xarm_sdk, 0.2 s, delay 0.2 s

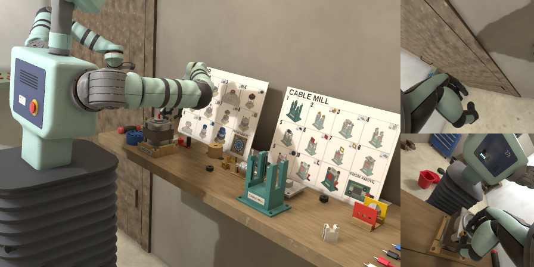R 454 -20 129, -1 0 -100, -94 34 1, 9, tips 15 24 90, 14 55 92, 5 36 61. L 482 402 153, 0 0 -100, -55 -83 0, 9, tips 15 -24 91, 14 -55 92, 5 -36 62. Base. Camera -533 -1280 612, 64 70 -32, 75 -66 6
right.set_servo_cartesian([454.1, -20.4, 129.5, 179.7, -0.2, -109.7])
right.set_gripper_position(98)
right.move_thumb(14.6, 23.8, 90.3)
right.move_index(14.4, 55.1, 91.9)
right.move_middle(5.5, 36.2, 61.3)
left.set_servo_cartesian([481.9, 402.4, 152.5, 180.0, 0.1, -33.6])
left.set_gripper_position(91)
left.move_thumb(14.5, -24.3, 90.5)
left.move_index(14.5, -54.8, 91.8)
left.move_middle(5.4, -36.2, 62.0)
base.move(0.0, 0.0, 0.0)

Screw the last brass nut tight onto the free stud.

right.set_servo_cartesian([452.3, -21.7, 130.5, 180.2, 0.0, -56.4])
right.set_gripper_position(101)
right.move_thumb(14.8, 23.7, 90.3)
right.move_middle(5.5, 36.2, 62.1)
left.set_servo_cartesian([481.9, 402.4, 152.6, 179.9, 0.1, -33.6])
left.set_gripper_position(96)
left.move_thumb(15.0, -24.4, 90.5)
left.move_index(14.2, -54.7, 91.7)
left.move_middle(5.4, -36.2, 61.9)
base.move(0.0, 0.1, 0.0)
